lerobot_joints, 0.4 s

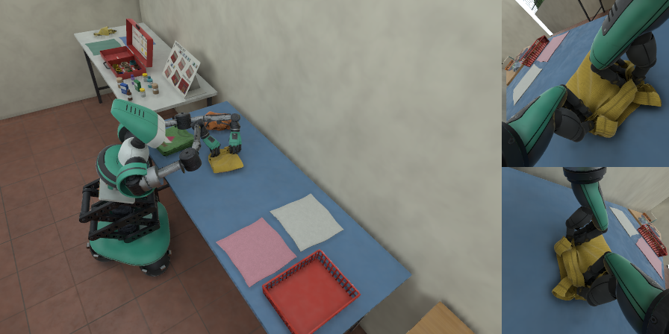R joints 133 -1 -99 82 77 -103 119, 578 72 22, 0 -1 -100, 76 -65 1, 4, tips 15 33 125, 21 50 126, 4 53 125, -13 49 122, -28 49 109. L joints 113 13 -66 38 106 -95 -75, 688 64 22, 0 0 -100, 22 97 0, 2, tips 16 -30 124, 21 -48 125, 4 -46 124, -13 -47 122, -27 -49 109. Torso joints 53. Base. Camera 308 -1408 1395, 24 67 -70, 96 -26 7
{"right_j1.pos": 132.6, "right_j2.pos": -0.9, "right_j3.pos": -98.7, "right_j4.pos": 81.7, "right_j5.pos": 77.0, "right_j6.pos": -103.4, "right_j7.pos": 118.6, "right_grip.pos": 4, "right_thumb_x.pos": 15.5, "right_thumb_y.pos": 32.7, "right_thumb_z.pos": 124.5, "right_index_x.pos": 21.1, "right_index_y.pos": 50.0, "right_index_z.pos": 125.5, "right_middle_x.pos": 4.0, "right_middle_y.pos": 52.7, "right_middle_z.pos": 125.0, "right_ring_x.pos": -12.8, "right_ring_y.pos": 48.6, "right_ring_z.pos": 122.2, "right_little_x.pos": -27.7, "right_little_y.pos": 48.9, "right_little_z.pos": 109.1, "left_j1.pos": 112.5, "left_j2.pos": 12.8, "left_j3.pos": -66.0, "left_j4.pos": 38.0, "left_j5.pos": 106.2, "left_j6.pos": -94.5, "left_j7.pos": -74.7, "left_grip.pos": 2, "left_thumb_x.pos": 15.8, "left_thumb_y.pos": -30.0, "left_thumb_z.pos": 123.7, "left_index_x.pos": 21.2, "left_index_y.pos": -47.6, "left_index_z.pos": 124.8, "left_middle_x.pos": 3.7, "left_middle_y.pos": -45.7, "left_middle_z.pos": 124.4, "left_ring_x.pos": -12.7, "left_ring_y.pos": -46.6, "left_ring_z.pos": 121.7, "left_little_x.pos": -27.2, "left_little_y.pos": -49.3, "left_little_z.pos": 109.4, "t1.pos": 53.3, "forward.pos": 0.0, "left.pos": 0.0, "turn_left.pos": 0.0}

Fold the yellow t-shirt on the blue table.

{"right_j1.pos": 134.4, "right_j2.pos": -0.2, "right_j3.pos": -96.8, "right_j4.pos": 81.8, "right_j5.pos": 78.0, "right_j6.pos": -105.3, "right_j7.pos": 117.2, "right_grip.pos": 0, "right_thumb_x.pos": 20.8, "right_thumb_y.pos": 74.1, "right_thumb_z.pos": 103.1, "right_index_x.pos": 18.3, "right_index_y.pos": 25.6, "right_index_z.pos": 112.4, "right_middle_x.pos": 4.9, "right_middle_y.pos": 40.7, "right_middle_z.pos": 118.8, "right_ring_x.pos": -12.3, "right_ring_y.pos": 47.8, "right_ring_z.pos": 121.5, "right_little_x.pos": -27.5, "right_little_y.pos": 49.6, "right_little_z.pos": 109.0, "left_j1.pos": 114.9, "left_j2.pos": 11.4, "left_j3.pos": -65.0, "left_j4.pos": 35.9, "left_j5.pos": 106.2, "left_j6.pos": -96.5, "left_j7.pos": -74.0, "left_grip.pos": 0, "left_thumb_x.pos": 19.8, "left_thumb_y.pos": -70.7, "left_thumb_z.pos": 104.7, "left_index_x.pos": 18.0, "left_index_y.pos": -26.6, "left_index_z.pos": 113.3, "left_middle_x.pos": 5.4, "left_middle_y.pos": -36.3, "left_middle_z.pos": 118.8, "left_ring_x.pos": -12.6, "left_ring_y.pos": -47.3, "left_ring_z.pos": 121.7, "left_little_x.pos": -27.1, "left_little_y.pos": -49.2, "left_little_z.pos": 109.4, "t1.pos": 53.1, "forward.pos": 0.0, "left.pos": 0.0, "turn_left.pos": 0.0}
